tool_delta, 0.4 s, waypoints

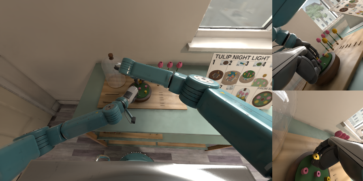R 23 484 425, 0 100 0, 68 0 73, 17, tips 15 31 124, 24 63 125, 6 63 125. L 2 495 335, 25 84 49, -37 55 -75, 0, tips 21 -44 80, 18 -44 123, 6 -43 74. Base. Camera 548, 0 80 59, 100 0 0

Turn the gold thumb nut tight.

R500502500501500462505t499497501i500502500m500503500 L499508508498499500500t500500500i502511495m501500501 B500500500
